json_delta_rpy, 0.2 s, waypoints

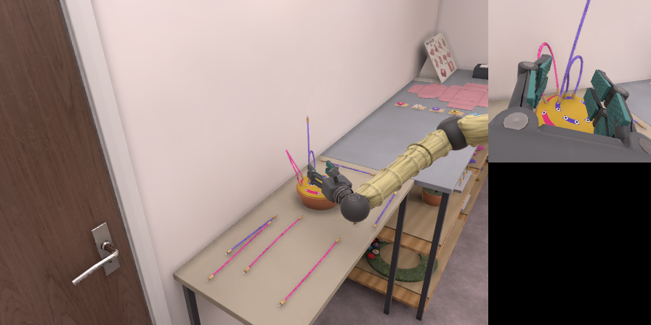R 803 -172 178, 81 -59 4, -59 -81 -4, 60. Base. Camera 281 865 847, 56 -68 -48, -79 -61 -8

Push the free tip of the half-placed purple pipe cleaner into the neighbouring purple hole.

{"arm": {"position": {"x": -1.8, "y": -8.3, "z": 43.5}, "rotation": {"roll": -0.4, "pitch": -2.5, "yaw": 3.7}}, "base": {"forward": -0.1, "left": 0.0, "turn_left": 0.0}}
